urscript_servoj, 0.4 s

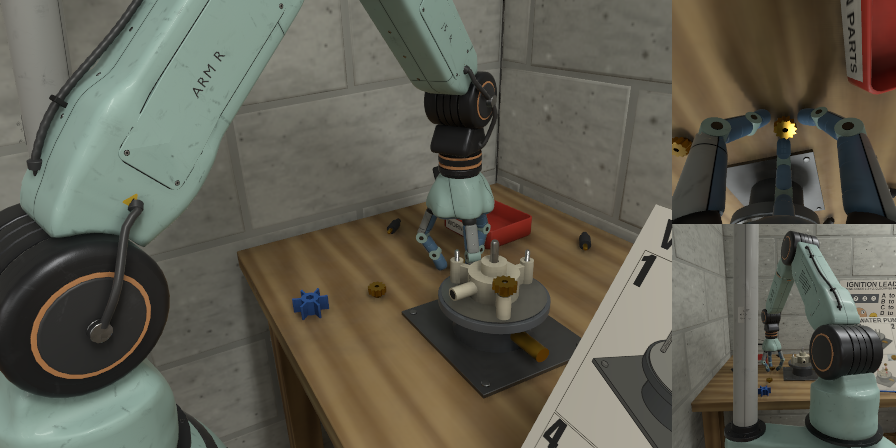R joints -32 31 100 -7 42 71, 416 269 15, 0 0 -100, 82 -57 0, 37, tips 0 -26 146, 23 13 146, -23 13 146. Torso joints 263. Base. Camera 119 -375 421, 16 89 -42, 97 -21 -9
servoj([-0.5553, 0.5385, 1.7485, -0.1197, 0.7310, 1.2432])
rq_move(189)
set_thumb([0.000, -0.026, 0.146])
set_index([0.023, 0.013, 0.146])
set_middle([-0.023, 0.013, 0.146])
set_torso([0.263])
set_base([0.000, 0.000, 0.0000])

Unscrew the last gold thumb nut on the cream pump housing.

servoj([-0.5579, 0.5064, 1.7442, -0.1157, 0.7666, 1.2485])
rq_move(186)
set_thumb([0.000, -0.027, 0.146])
set_index([0.024, 0.013, 0.146])
set_middle([-0.024, 0.014, 0.146])
